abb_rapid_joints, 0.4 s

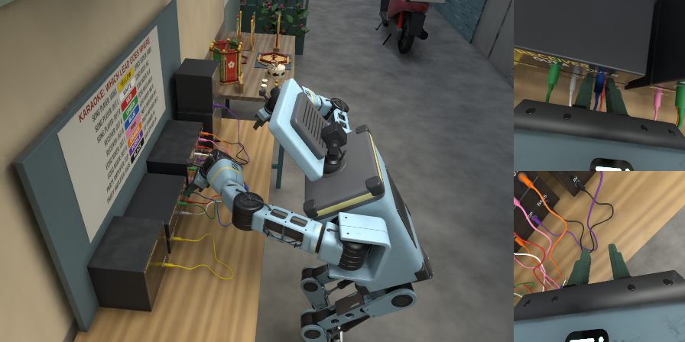R joints 138 95 -81 125 76 -96 60, 422 -517 985, 42 -28 -87, -56 -83 -1, 30. L joints 126 -13 -95 56 57 -76 76, 666 -124 888, 63 2 -78, 2 -100 -1, 21. Torso joints 315. Base. Camera 311 1086 1934, 5 -80 -60, -99 -10 4
T_ROB_R: MoveAbsJ [138.0,95.3,-80.9,125.2,75.8,-96.1,60.1], vmax, fine, tool0;
T_ROB_R: g_MoveTo 30.3;
T_ROB_L: MoveAbsJ [125.9,-13.0,-94.5,56.3,57.4,-75.9,75.8], vmax, fine, tool0;
T_ROB_L: g_MoveTo 20.9;
Set_torso [315.5];
Set_base [0.0,0.0,0.0];

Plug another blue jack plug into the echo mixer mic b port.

T_ROB_R: MoveAbsJ [137.1,94.6,-81.2,127.2,75.0,-96.0,63.3], vmax, fine, tool0;
T_ROB_L: MoveAbsJ [126.6,-12.2,-94.4,58.7,57.2,-76.8,77.1], vmax, fine, tool0;
T_ROB_L: g_MoveTo 26.5;
